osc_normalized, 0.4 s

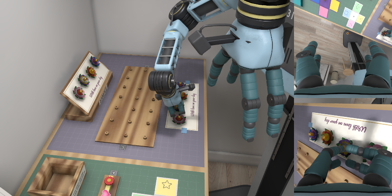R 262 -265 32, -41 -40 -82, 4 89 -46, 1, tips 1 -4 133, 19 13 106, -19 13 105, -19 -12 106. L 328 223 440, 0 0 -100, 0 -100 0, 112, tips 19 66 131, 19 -66 131, -19 -66 131, -19 66 131. Base. Camera 534 523 715, -15 -77 -62, -98 20 -2

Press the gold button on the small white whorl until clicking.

[0.000, 0.004, -0.013, 0.000, 0.000, 0.000, 1.00, -0.001, 0.012, -0.003, 0.000, 0.000, 0.000, 0.000, 0.000, 0.000, 0.000, 0.000, 0.000, 0.000, 0.000, 0.000, 0.000, 0.000, 0.000, -1.00, 0.000, 0.000, 0.000, 0.000, 0.000, 0.000, 0.000, 0.000, 0.000, 0.000, 0.000, 0.000, 0.000, 0.000, 0.000]
